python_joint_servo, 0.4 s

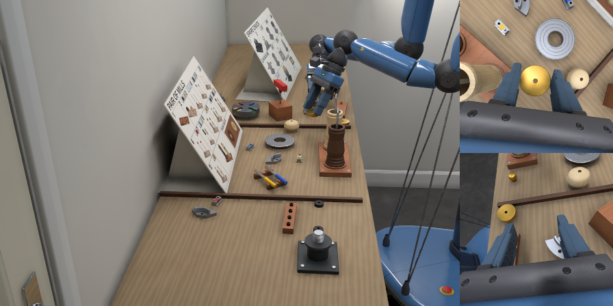R joints 40 -2 96 54 -109 82, 405 -264 897, 27 77 -57, 94 -34 0, 60. L joints -43 16 94 -24 -90 -131, 517 -64 939, 49 9 -87, 19 -98 0, 45. Torso joints 739. Base. Camera 1161 1468 1614, -21 -87 -45, -97 25 -4
right.servo_j([0.697, -0.035, 1.679, 0.947, -1.901, 1.426])
right.gripper.move(0.060)
left.servo_j([-0.742, 0.271, 1.633, -0.411, -1.573, -2.278])
left.gripper.move(0.045)
torso.move(0.739)
base.move(0.000, 0.000, 0.000)

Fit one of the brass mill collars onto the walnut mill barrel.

right.servo_j([0.696, -0.037, 1.682, 0.947, -1.901, 1.427])
left.servo_j([-0.559, 0.242, 1.918, -0.331, -1.731, -2.567])
left.gripper.move(0.035)
